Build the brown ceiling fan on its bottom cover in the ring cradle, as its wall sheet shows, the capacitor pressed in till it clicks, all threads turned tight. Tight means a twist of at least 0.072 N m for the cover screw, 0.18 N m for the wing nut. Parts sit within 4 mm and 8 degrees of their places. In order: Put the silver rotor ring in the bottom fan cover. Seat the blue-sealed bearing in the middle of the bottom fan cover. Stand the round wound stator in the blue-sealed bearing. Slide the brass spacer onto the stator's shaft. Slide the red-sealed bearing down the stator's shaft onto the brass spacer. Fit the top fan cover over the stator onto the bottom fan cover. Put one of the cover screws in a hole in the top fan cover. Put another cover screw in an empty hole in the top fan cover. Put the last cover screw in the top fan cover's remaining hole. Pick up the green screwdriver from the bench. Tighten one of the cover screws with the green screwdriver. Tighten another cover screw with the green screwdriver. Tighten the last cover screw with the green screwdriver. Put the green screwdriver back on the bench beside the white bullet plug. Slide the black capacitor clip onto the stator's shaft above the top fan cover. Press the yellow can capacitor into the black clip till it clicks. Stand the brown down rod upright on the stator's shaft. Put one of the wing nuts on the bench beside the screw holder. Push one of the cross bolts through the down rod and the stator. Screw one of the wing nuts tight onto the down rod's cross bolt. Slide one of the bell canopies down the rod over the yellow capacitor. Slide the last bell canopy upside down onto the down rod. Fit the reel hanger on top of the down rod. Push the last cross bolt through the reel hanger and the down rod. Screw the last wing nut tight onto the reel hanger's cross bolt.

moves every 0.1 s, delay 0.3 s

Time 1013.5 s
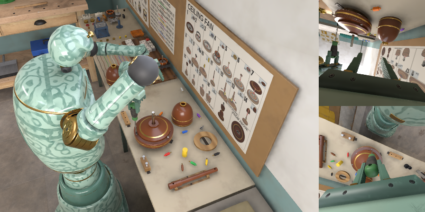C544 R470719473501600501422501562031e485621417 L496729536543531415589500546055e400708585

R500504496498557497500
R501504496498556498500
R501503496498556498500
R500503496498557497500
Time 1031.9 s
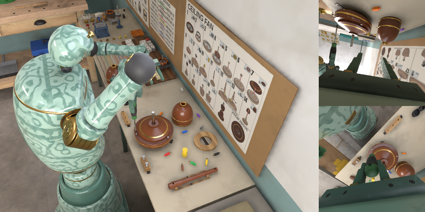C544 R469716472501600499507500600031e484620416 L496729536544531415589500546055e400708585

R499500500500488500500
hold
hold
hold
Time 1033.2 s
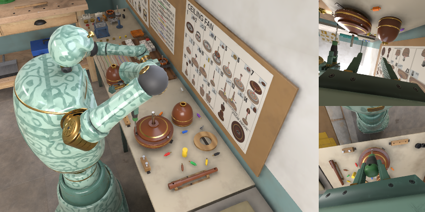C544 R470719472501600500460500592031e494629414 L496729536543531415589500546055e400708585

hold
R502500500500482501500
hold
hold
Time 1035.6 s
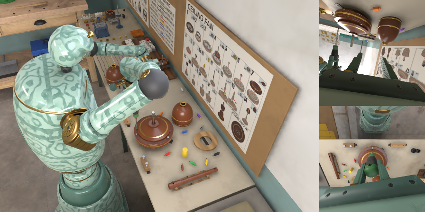C544 R472712472500600501435500576031e494629410 L496729536544531415589500546055e400708585

R515497497499446501500
R515498497499446500500
R515498498500446500500
R515499498500446500500
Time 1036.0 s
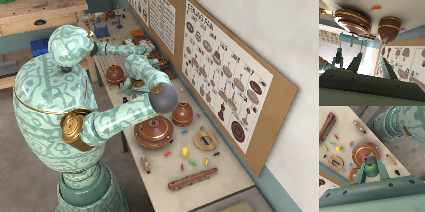C544 R478709471500600500400500509031e501640405 L496729536544531415589500546055e400708585

R515499497500446500500
R515499497500446501500
R515498498500446501500
R515499498500446500500e506528497
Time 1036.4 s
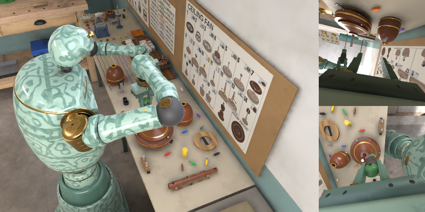C544 R485709469500600500423500437031e506651402 L496729536544531415589500546055e400708585

R515499498500446500500e505528499
R515499497500447500500e504528498
R516498497500447500500
R515499497500446500500
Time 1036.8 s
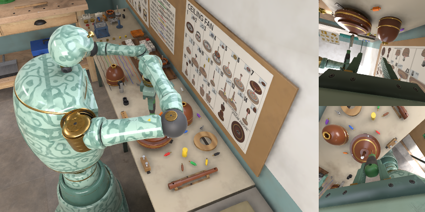C544 R491709468500600500490500400031e509662400 L496729536543531415589500546055e400708585

R515499498500446500500e501516498
R515499498500446500500e500507497
R516499497500446500500e500502495
R515501497500446500500e500502495
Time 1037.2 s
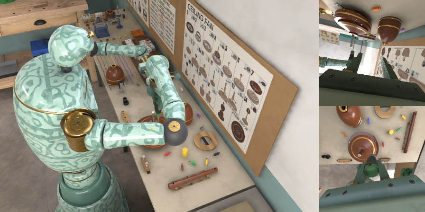C544 R498708467500600500563500422031e510673399 L496729536544531415589500546055e400708585

R515502497500446500500e500503495
R514504497500446500500e500504496
R513506498500447501500e500512498
R510508498500451501500
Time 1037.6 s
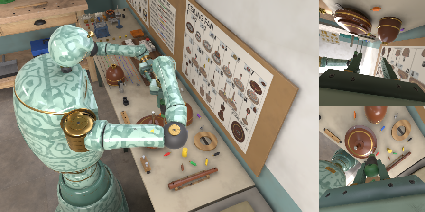C544 R505709466500600500599500488031e510675398 L496729536543531415589500546055e400708585

R506510499500456500500
R502510499501465500500
R499509500501474500500
R498507500500482500500
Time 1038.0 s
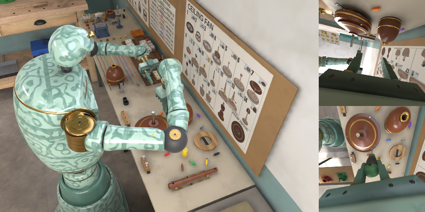C544 R510712465499600500582501558031e510680397 L496729536544531415589500546055e400708585

R498505500499487500500
R499502499500493500500
hold
hold
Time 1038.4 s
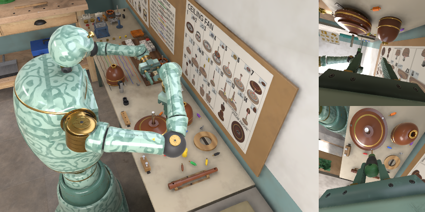C544 R510715465500600500556500583031e510687398 L496729536543531415589500546055e400708585

R500499500
hold
hold
hold
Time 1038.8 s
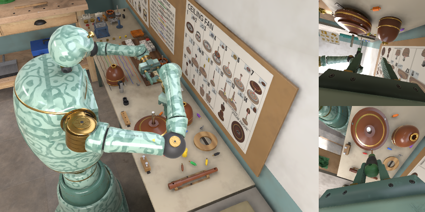C544 R510716464500600500553500585031e509689398 L496729536543531415589500546055e400708585

R499502499
R498507498
R498509498
R499507499
R499504500500512500500
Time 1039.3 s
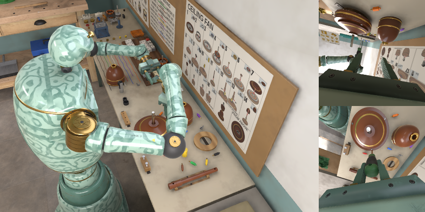C544 R510717464500600500553500585031e509689398 L496729536543531415589500546055e400708585

R498505500500534500500
R498504500500550500500
R498504500499556500500
R499504500499557500500
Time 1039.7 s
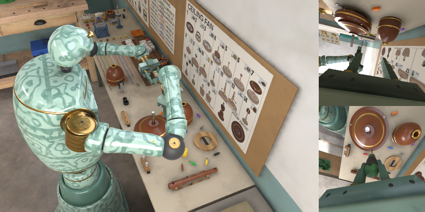C544 R509718464500600500563500578031e509690398 L496729536543531415589499546055e400708585

R499504500499558500500
R499504500499558500500
R500504500499558500500
R500504500499557500500
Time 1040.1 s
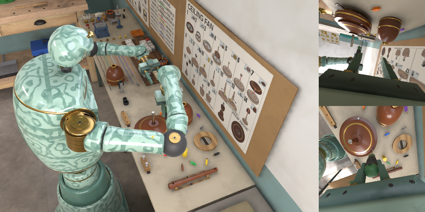C544 R509718464500600501600500510031e510682395 L496729536543531415589500546055e400708585

R501504500499557500500
R501504500499558500500
R501503500499558500500
R501503499499558499500
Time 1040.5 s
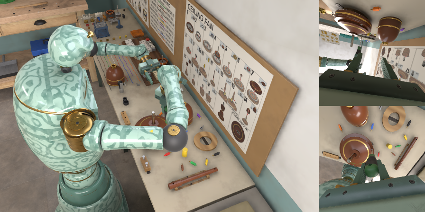C544 R509719465500600501575501434031e510673394 L496729536544531415589500546055e400708585

R501503499498557499500
R501504498498557500500
R501504498498558500500
R501504497498558499500
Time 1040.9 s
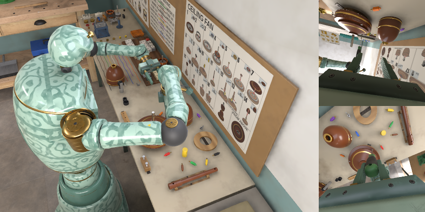C544 R509718465500600501502501400031e509665393 L496729536544531415589500546055e400708585

R501504497498558499500
R501504497498558500500
R501504497497558500500
R501505497497557500500
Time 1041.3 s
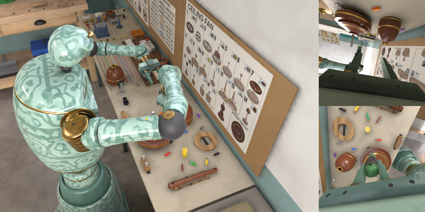C544 R509718466500600502428501430031e508657393 L496729536544531415589500546055e400708585

R501504497497557500500
R501504497498558500500
R500505496498558500500
R500505497497558500500
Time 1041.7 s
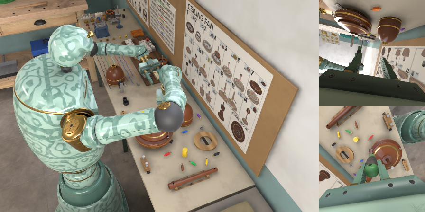C544 R510718466500600502400500505031e505649394 L496729536544531415589500546055e400708585

R500505497497557500500
R500504497497557500500
R500504496498558499500
R500505496498558499500
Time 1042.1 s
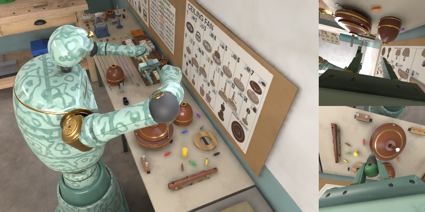C544 R510718465500600502436498577031e502641396 L496729536543531415589500546055e400708585

R500504496497558499500
R500504497497558499500
R500504497497558499500
R500504497497557499500
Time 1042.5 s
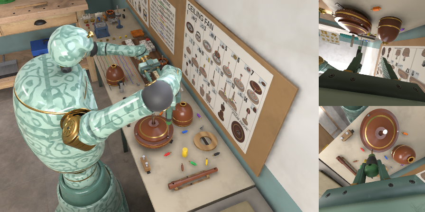C544 R509718465499600503512498599031e497633400 L496729536543531415589500546055e400708585

R500504497497557499500
R501504497497546499500
R501504497497524499500
hold
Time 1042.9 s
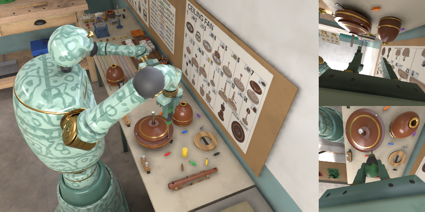C544 R509718465499600502581500559031e491625406 L496729536543531415589500546055e400708585

hold
R499497500
R498494501495497497500e497498506
R498495501495478497500e514514493
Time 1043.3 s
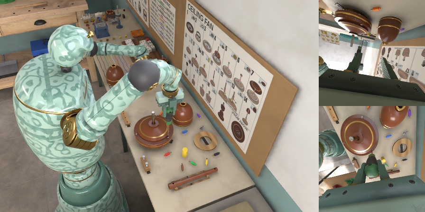C544 R509718465498600503595501531031e488622410 L496729536544531415589500546055e400708585

R498498501497458500500e529529475
R501499500499448502500
R502499500500446503500e526535478
R500499501500446503500
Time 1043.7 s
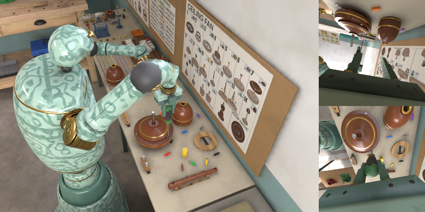C544 R508717466502600497586500550031e489623410 L496729536544530415589500546055e400708585

R500500500500446502500
R499500500499446502500
R499500501499446502500
R500500501499446502500
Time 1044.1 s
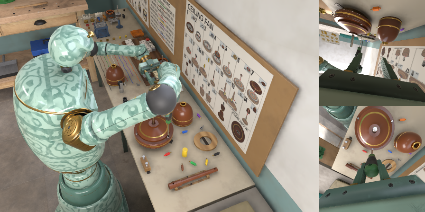C544 R509717466501600498526502596031e500637400 L496729536543531415589500546055e400708585

R500500501499446502500
R499500500499446502500
R499500500499446502500
R499500501499446502500
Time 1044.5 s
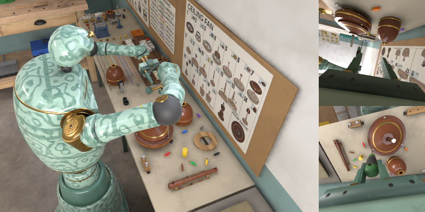C544 R509717466502600497450503587031e504645398 L496729536543531415589500546055e400708585

R499499501499446502500
R499499501499446502500
R499500501499446502500
R499500501499446502500
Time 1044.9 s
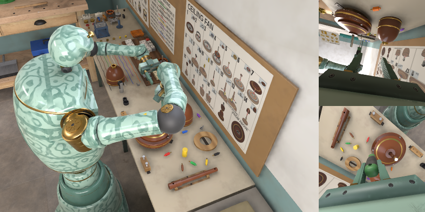C544 R509717466502600497404502526031e507654396 L496729536543531415589500546055e400708585

R499500500500446502500
R499499500500446502500
R499500500499446502500
R499500500499446502500
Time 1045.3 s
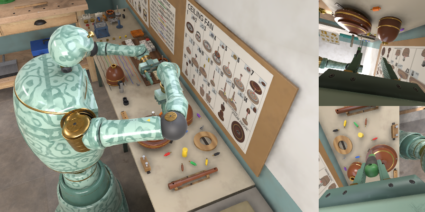C544 R509717466502600497413500451031e509661396 L496729536543531415589500546055e400708585

R499500500499445502500
R498499500499446501500
R498499500500446501500
R499499500500446502500
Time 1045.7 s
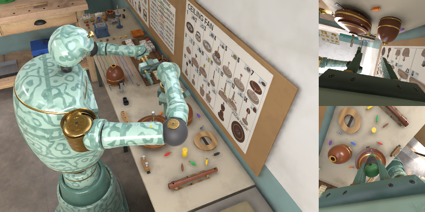C544 R509717466501600497473498404031e510669396 L496729536543531415589500546055e400708585

R499500499499446502500
R499500499499446501500
R499499500499446502500
R500499500499446502500e500506502
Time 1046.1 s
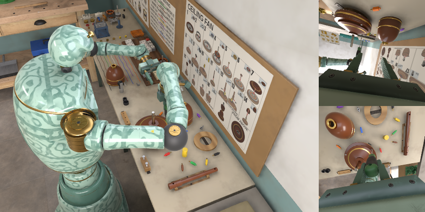C544 R509717466501600498549497413031e510677397 L496729536543531415589500546055e400708585

R500500499499446502500e500500499
R500499499500446501500e500500498
R499499499500449501500e500499499
R499500499499467501500
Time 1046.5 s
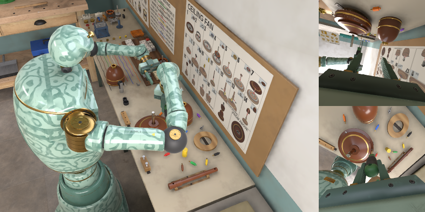C544 R509717466501600497599498483031e510682399 L496729536543531415589500546055e400708585

hold
hold
R500499500
hold
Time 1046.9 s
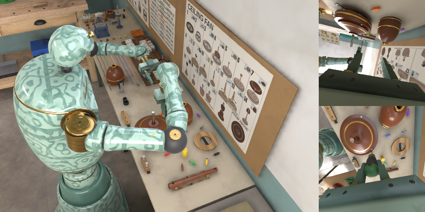C544 R509717466501600497595500531031e510682398 L496729536543531415589500546055e400708585

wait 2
R499502500
R500506500
R500507500
R500506500
R500504500501512499500
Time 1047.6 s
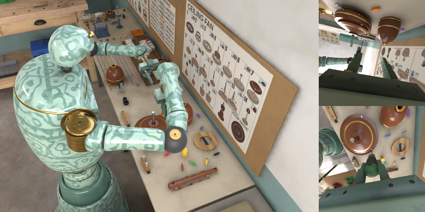C544 R509717466501600497595499531031e510682399 L496729536543531415589500546055e400708585

R500504500501533498500
R500504500501550498500
R500504501501556498500
R500504501501557498500
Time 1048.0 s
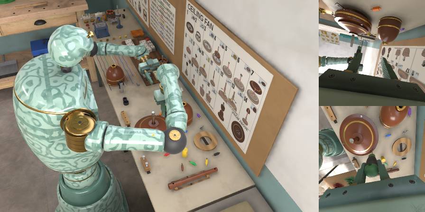C544 R508719466501600497597500525031e510683398 L496729536544531415589499546055e400708585

R501504501501557498500
R501504500501557498500
R501504500501557498500
R501504500500557498500
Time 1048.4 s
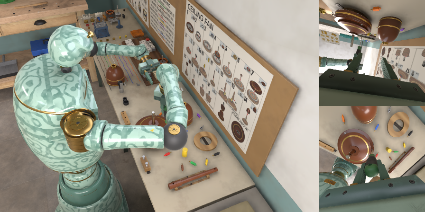C544 R508719466501600498588498453031e510675397 L496729536543531415589500546055e400708585

R502503500500556498500
R502504499500556498500
R502503499500557497500
R501504498500557497500
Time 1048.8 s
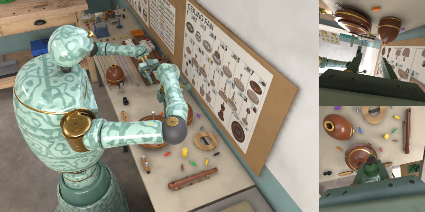C544 R508719467501600498526498403031e510666397 L496729536544531415589500546055e400708585

R502504498500557497500
R502504498500557497500
R502504498499557498500
R501504498499557497500
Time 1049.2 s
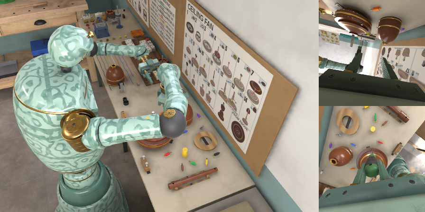C544 R509719467501600498448499414031e508658397 L496729536544531415589500546055e400708585

R501504497499557497500
R501504497499557497500
R501504497499557498500
R501504497499557497500
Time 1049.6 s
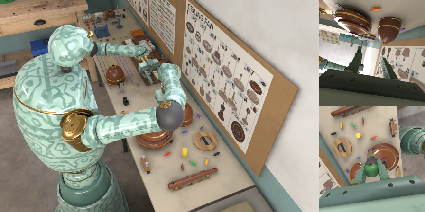C544 R509719467501600498402500479031e506650398 L496729536544531415589500546055e400708585

R501504497499557497500
R501504497499557497500
R501504497499557497500
R501504497499557497500
